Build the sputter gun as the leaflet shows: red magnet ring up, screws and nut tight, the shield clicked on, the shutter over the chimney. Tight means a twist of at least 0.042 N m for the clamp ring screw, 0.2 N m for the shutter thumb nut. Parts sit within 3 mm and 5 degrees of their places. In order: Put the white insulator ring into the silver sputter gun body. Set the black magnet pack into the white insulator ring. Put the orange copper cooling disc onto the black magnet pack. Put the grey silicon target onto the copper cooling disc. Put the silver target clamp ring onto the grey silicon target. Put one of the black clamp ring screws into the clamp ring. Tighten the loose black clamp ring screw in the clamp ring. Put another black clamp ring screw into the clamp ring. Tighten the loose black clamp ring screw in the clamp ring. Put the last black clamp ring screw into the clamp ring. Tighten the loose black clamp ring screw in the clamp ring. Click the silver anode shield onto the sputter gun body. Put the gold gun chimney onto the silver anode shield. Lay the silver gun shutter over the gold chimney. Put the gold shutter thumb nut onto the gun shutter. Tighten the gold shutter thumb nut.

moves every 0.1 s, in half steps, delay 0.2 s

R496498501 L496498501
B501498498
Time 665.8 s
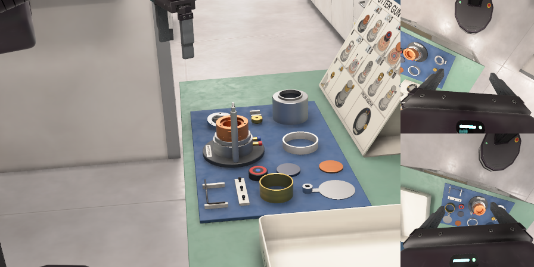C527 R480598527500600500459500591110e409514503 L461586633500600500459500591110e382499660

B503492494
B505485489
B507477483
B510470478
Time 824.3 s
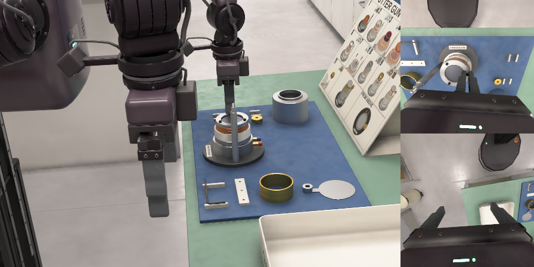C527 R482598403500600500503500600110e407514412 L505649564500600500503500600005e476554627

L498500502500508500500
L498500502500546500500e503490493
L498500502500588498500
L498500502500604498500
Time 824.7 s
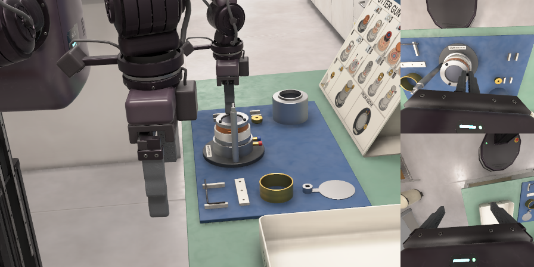C527 R482598403500600500503500600110e407514412 L505649564500600500511500599005e476554627

L498500502500606500500e504484491
L498500500500608500500
L498500500500606500500
L498500500500608498500e502484491
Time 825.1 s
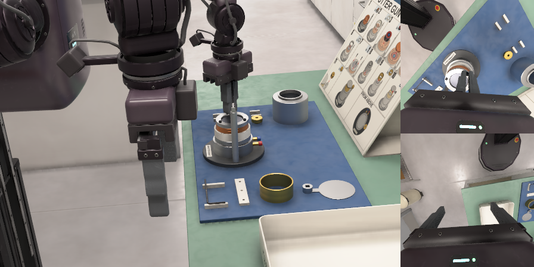C527 R482598403500600500503500600110e407514412 L505649564500600500579500562005e476551626

L498500500500608498500
L498500500500606500500
L498500500500608500500e502486491
L498500500500608500500
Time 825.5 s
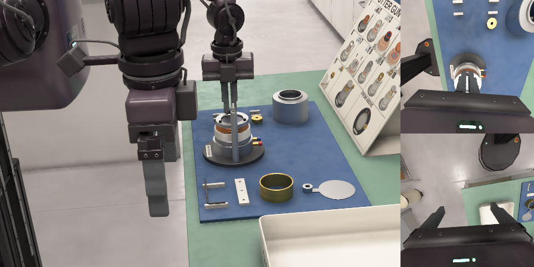C527 R482598403500600500503500600110e407514412 L505649564500600500599500484005e476548625

L498500500500606500500
L498500500500606500500e500498502
L498498500498608498500
L498498500498608500500
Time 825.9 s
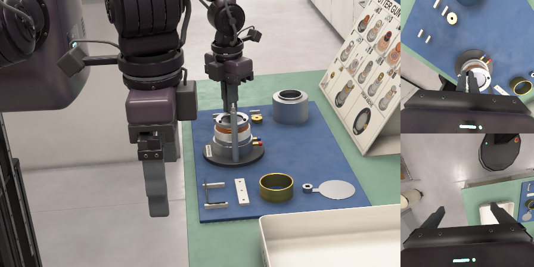C527 R482598403500600500503500600110e407514412 L505649564500600500554501416005e476545623

L498498500500608500500e502506502
L498498502500606500500
L498498502500606500500
L498498502500606498500e500500500
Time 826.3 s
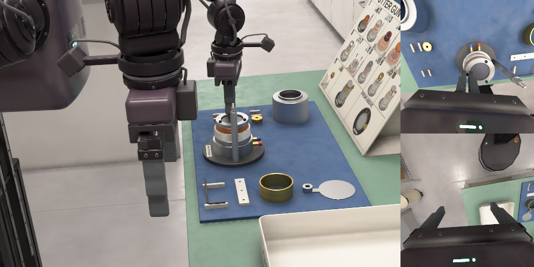C527 R482598403500600500503500600110e407514412 L505649564500600500474500403005e476545623

L498498502500608498500
L498498502500608500500
L498498502500606500500e502506500
L498498502500606500500
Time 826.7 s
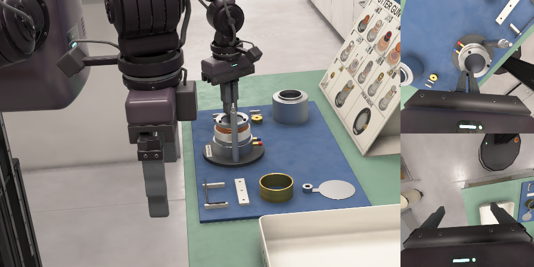C527 R482598403500600500503500600110e407514412 L505649564500600500411500454005e476545623

L498498502500608500500
L498498502500608500500
L498498502500608500500
L498498502500606500500
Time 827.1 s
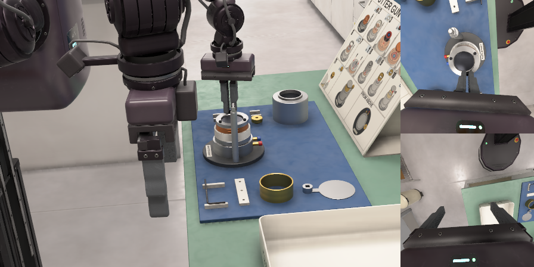C527 R482598403500600500503500600110e407514412 L505649564500600500406500534005e476544623

L498498502500600500500
L498498502500562500500e501484487
hold
hold
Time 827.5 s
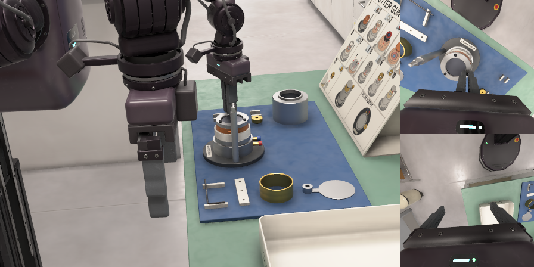C527 R482598403500600500503500600110e407514412 L505649564500600500455500589005e476542622

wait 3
L498498502500500500510
L498498502500500500507
hold
hold
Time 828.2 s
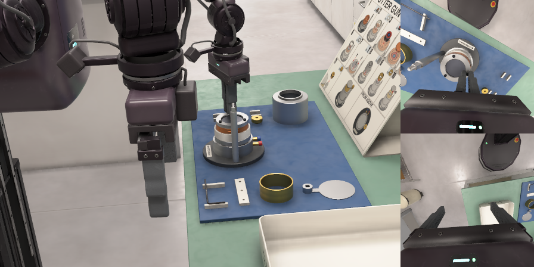C527 R482598403500600500503500600110e407514412 L505649564500600500458500591005e476540621

hold
hold
L496500501500474500500
L496498501500428500500
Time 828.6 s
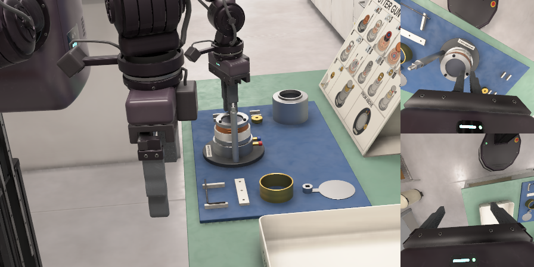C527 R482598403500600500503500600110e407514412 L505649564500600500458500591012e476540621

L498498502500396500500
L498498502500386498500
L498500502500386500500e503516503
L498500502500386500500
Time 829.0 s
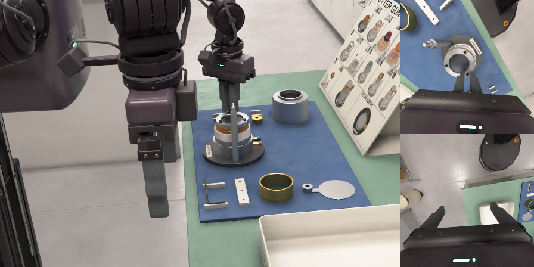C527 R482598403500600500503500600110e407514412 L505649564500600500415500552012e476543623

L498498500500386500500
L496500501500384500500
L498500502500384500500e502512502
L498500502500386500500
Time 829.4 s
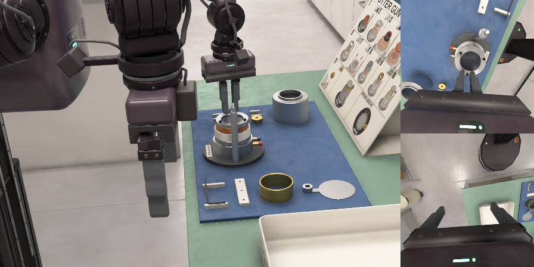C527 R482598403500600500503500600110e407514412 L505649564500600500406500467012e476547625

L498498502500386500500
L497498503500386500500
L498498502502386500500e504512499
L498500500502384500500
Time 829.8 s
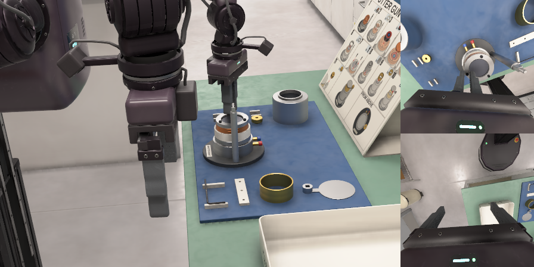C527 R482598403500600500503500600110e407514412 L505649564500600500467500406012e476551626

L498500500500386498500
L496500501500386498500e500510502
L498498502500386500500e503488493
L498498502500386500500
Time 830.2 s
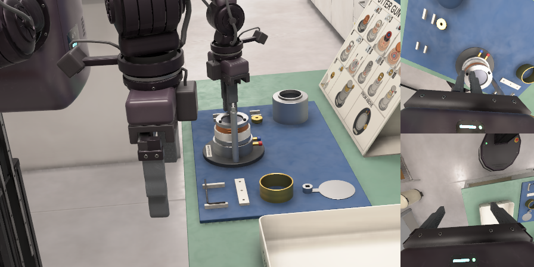C527 R482598403500600500503500600110e407514412 L505649564500600500542500409012e476554627

L498498502500384500500e502506500
L498500500500384500500e503502497
L498500502500386500500e502494498
L497500503500386500500
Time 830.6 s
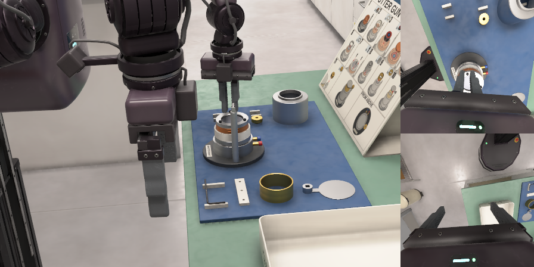C527 R482598403500600500503500600110e407514412 L505649564500600500599500487012e476554627

L498498500500386500500e501510504
L498500502500386500500e502496498
L498500502500386500500e503490493
L498500500500384500500
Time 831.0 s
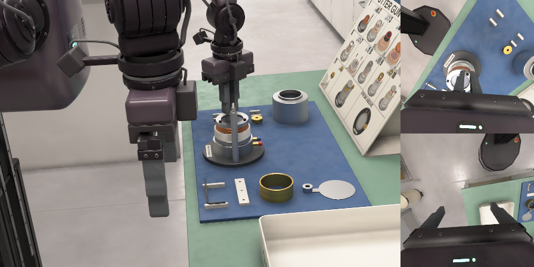C527 R482598403500600500503500600110e407514412 L505649564500600500573500568012e476555627

L498500500500410498500
L497500503500458500500
hold
hold
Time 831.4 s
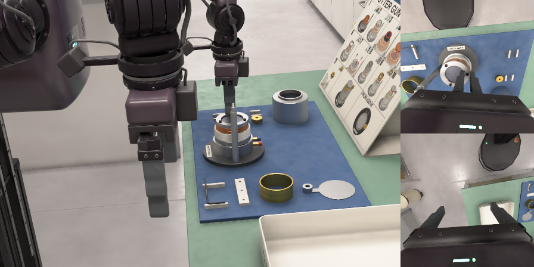C527 R482598403500600500503500600110e407515412 L505649564500600500509500600012e476555627

L498500500500502498488
hold
L498498502500500500500
L498498502
